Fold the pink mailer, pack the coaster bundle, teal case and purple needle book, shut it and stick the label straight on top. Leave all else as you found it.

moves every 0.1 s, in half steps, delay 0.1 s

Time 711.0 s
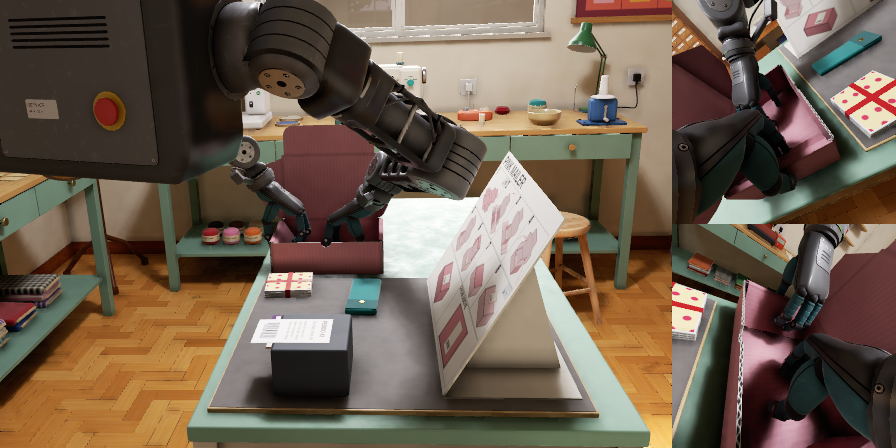C518 R502633602501600500417500556043t516517624i521573625m504577625r488578622e544559507 L469626603485599500401485498033t514478624i521431624m504428624r487430621e369563574

L499510494t504465488i500515496m500508498r501504499
Lt504463487i499516496m501508498r501505499
L501504494t504464486i499515495m501509498
L503504495i499514496r500503499
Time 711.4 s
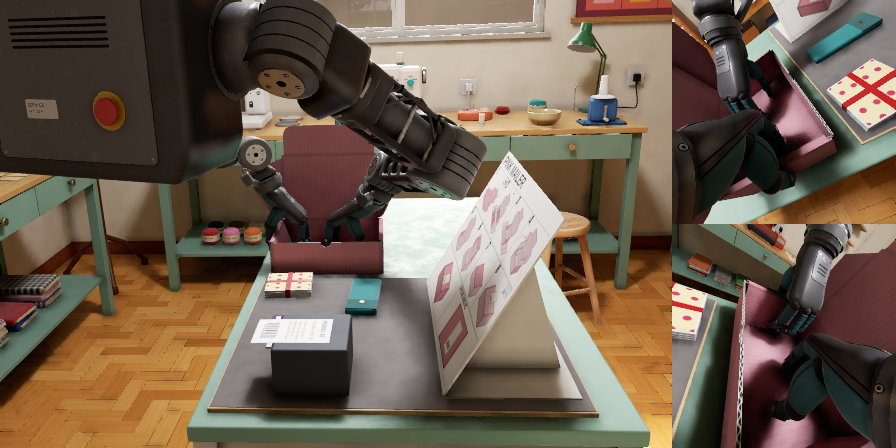C518 R502633602501600501417500556043t516517624i521573625m504576625r488578622e544559507 L468628603475597500403475497024t515473623i521436623m504432623r488433621e373563575

L501504494t504466486r500503500
L501504494m500507498
L501504494t504468487r500502500
L503504495r500503499
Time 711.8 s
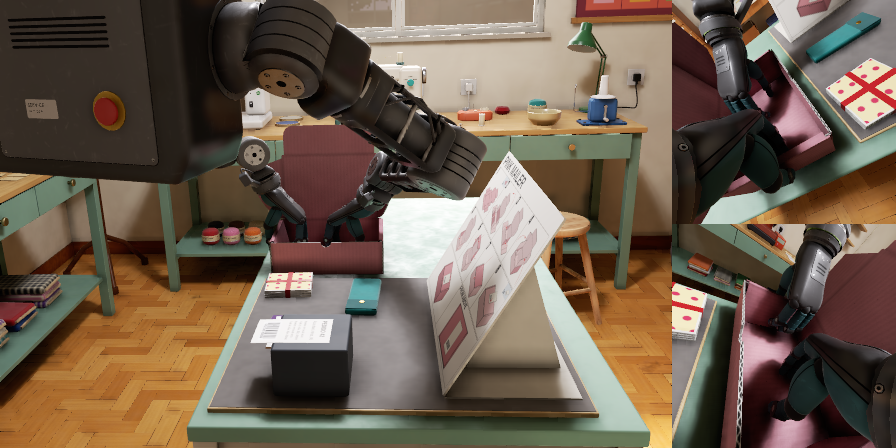C518 R502633602501600501417500556043t516517624i521573625m504576625r488578622e544559507 L467628603475597500403475497017t515469622i520439623m505436623r488436621e372563575

L503504495t504471488i500511496
hold
L504504493t504469487i500515495m500507499r500502500
L503504495
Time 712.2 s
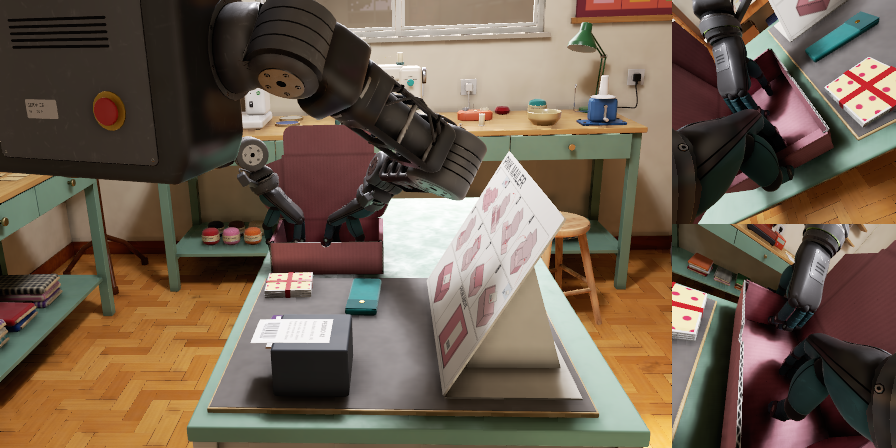C518 R502633602501600501417500556043t516517624i521573625m504576625r488578622e544559507 L466628603475597500403475498012t516466622i521440623m504438622r488438620e371563575

L503504495m500506499
L504504493t504472487r500502500
hold
L504504493
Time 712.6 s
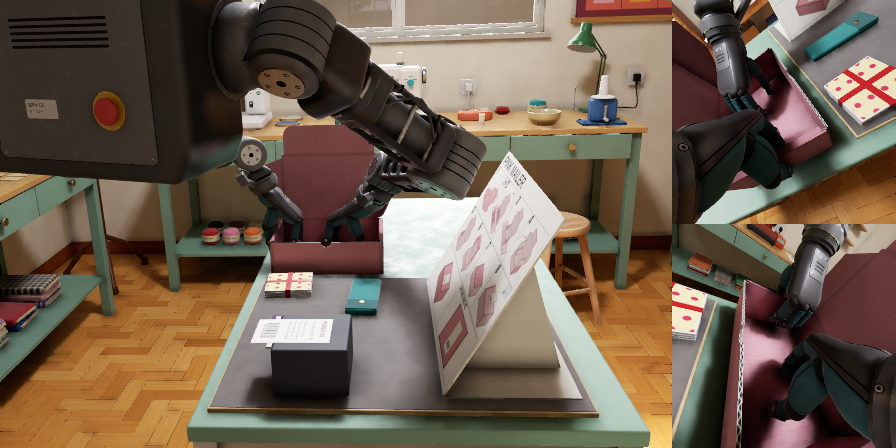C518 R502633602501600501417500556043t516517624i521573625m504576625r488578622e544559507 L465628603475597500403475497005t516463622i521444623m504442623r488440620e370563574

Lm500504498r500502500
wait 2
L501504494498502485500t503475488i499510496m500503499r500502499
L499502494498502468500t503476489i499509496
L497502493499500460500t503477490i499508497m500502499r500502500
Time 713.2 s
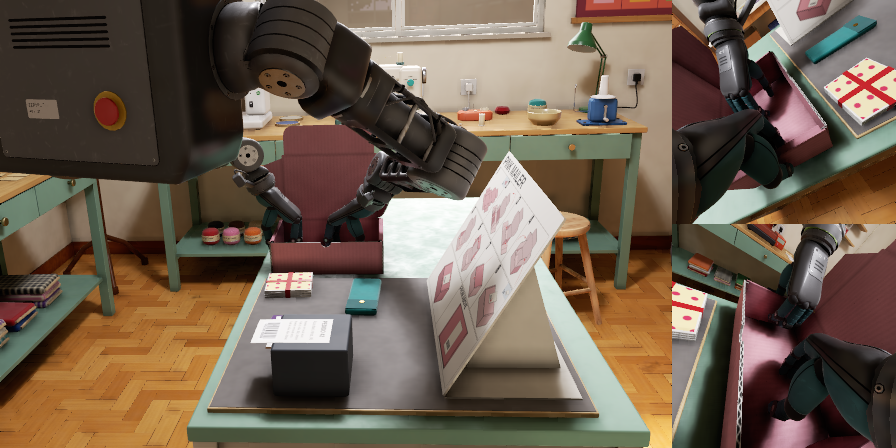C518 R502633602501600500417500556043t516517624i521574625m504577625r488578622e544559507 L465628603481598500402481498005t516463622i521444623m504442623r488441620e369563574

L499500494501500461500t503479491
L499500494501500461500t503480492
L499500494499500460500t503482492r500504499
L499500494499500460500t503482493
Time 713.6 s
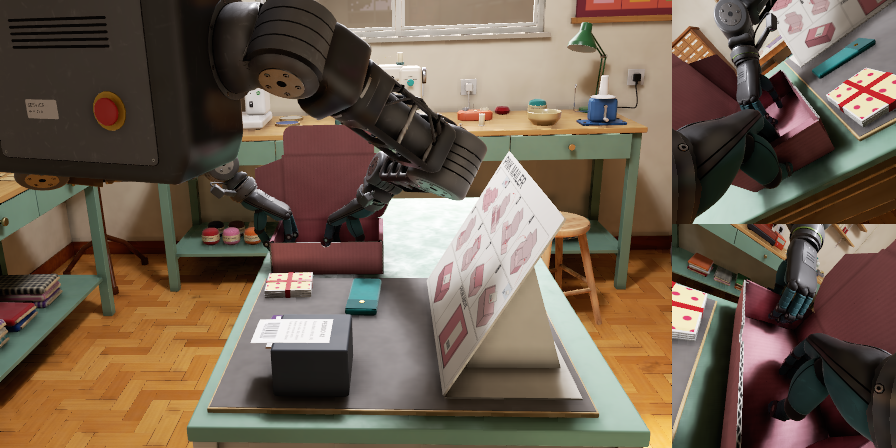C518 R502633602501600500417500556043t516517624i521574625m504577625r488578622e544559507 L465628603508600501400508498005t515461621i520443623m504441623r488440621e357567569

L499500494499500460500t503483493r501505498
L499498494499500460500
L499500494499498460500
L500500496501498468500
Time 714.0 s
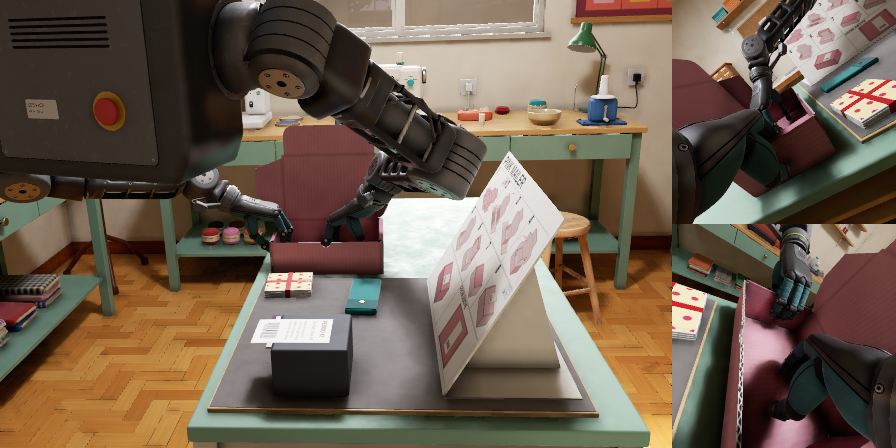C518 R502633602501600500417500556043t516517624i521574625m504577625r488578622e544559507 L464627603534594500406534499005t515461621i520442624m504441623r488440622e350571562

L502502497500498477500t503484494
L504504498
L505508496r500506497
hold
